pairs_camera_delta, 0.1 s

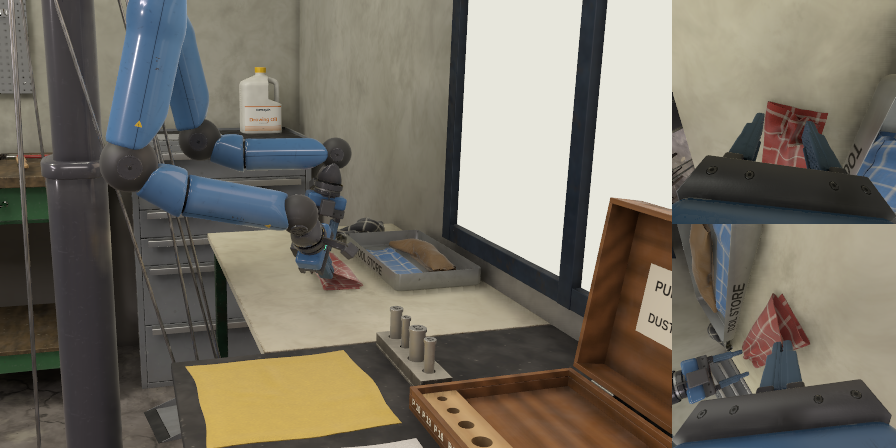R -21 101 1559, 22 53 82, -24 84 -48, 2. L -49 47 1782, -22 96 16, 96 18 23, 54. Base. Camera 1289, 1 -97 -23

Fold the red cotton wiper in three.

R: position x=+0 y=+0 z=+0 rotation rx=+0.0 ry=+0.0 rz=+0.0 grip=-2 | L: position x=+1 y=+0 z=+0 rotation rx=+0.0 ry=+0.1 rz=-0.3 | base forward=+0 left=+0 turn_left=+0.0
